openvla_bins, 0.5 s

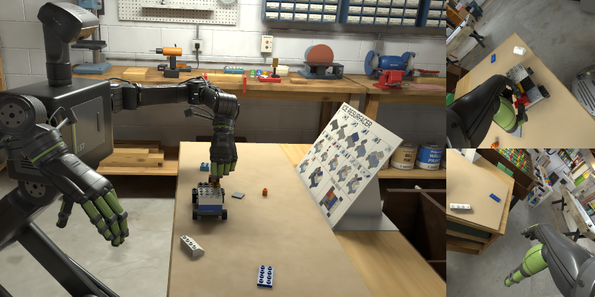R -230 138 708, -5 94 33, 97 12 -21, 96, tips 15 -12 123, 21 106 124, 4 106 125, -13 107 122, -28 104 102. L -25 90 1183, -10 89 44, -5 -45 89, 4, tips 17 -33 106, 20 -59 108, 7 -45 63, -11 -43 56, -22 -42 51. Base. Camera 563, 5 -94 -33

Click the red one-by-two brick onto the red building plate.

127 128 128 128 128 128 255 128 128 128 128 128 128 128 128 128 128 128 128 128 128 128 128 128 128 128 128 128 0 128 126 128 128 129 128 128 128 128 128 128 128 128 128 128 128 128 128
